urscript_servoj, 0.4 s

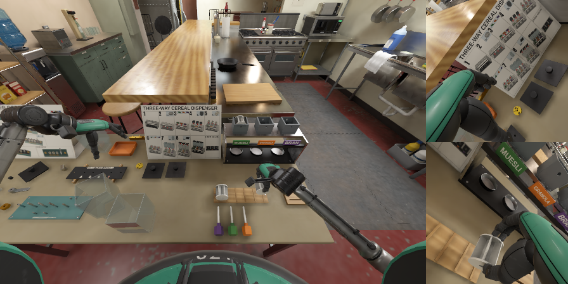R joints -5 41 -25 123 7 -70 40, 386 -211 906, -1 -8 -100, 100 1 -1, 47, tips 15 14 124, 24 77 125, 7 77 125, -10 41 57, -22 41 52. L joints 6 50 12 106 65 -79 -19, 454 385 1066, 1 1 -100, -90 43 0, 96, tips 15 12 123, 21 -106 124, 4 -106 125, -13 -107 122, -28 -104 102. Torso joints 397. Base. Head 0 45. Camera 86 0 1457, 70 0 -71, 0 -100 0
servoj([-0.0897, 0.7204, -0.4329, 2.1528, 0.1216, -1.2252, 0.7063]) # right
rq_move(129) # right
set_thumb([0.015, 0.014, 0.124]) # right
set_index([0.024, 0.077, 0.125]) # right
set_middle([0.007, 0.077, 0.125]) # right
set_ring([-0.010, 0.041, 0.057]) # right
set_little([-0.022, 0.041, 0.052]) # right
servoj([0.0987, 0.8652, 0.2121, 1.8564, 1.1290, -1.3833, -0.3344]) # left
rq_move(0) # left
set_thumb([0.015, 0.012, 0.123]) # left
set_index([0.021, -0.106, 0.124]) # left
set_middle([0.004, -0.106, 0.125]) # left
set_ring([-0.013, -0.107, 0.122]) # left
set_little([-0.028, -0.104, 0.102]) # left
set_torso([0.397])
set_base([0.000, 0.000, 0.0000])
set_head([-0.0012, 0.7839])

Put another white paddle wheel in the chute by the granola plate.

servoj([0.1681, 0.7005, -0.3689, 2.0940, 0.3442, -1.3775, 0.5852]) # right
rq_move(168) # right
set_thumb([0.015, 0.027, 0.123]) # right
set_index([0.023, 0.070, 0.125]) # right
set_middle([0.006, 0.070, 0.124]) # right
set_ring([-0.011, 0.042, 0.057]) # right
set_little([-0.022, 0.042, 0.050]) # right
servoj([0.0979, 0.8653, 0.2130, 1.8570, 1.1293, -1.3832, -0.3346]) # left
set_base([0.000, 0.000, 0.0001])
set_head([-0.0024, 0.7831])
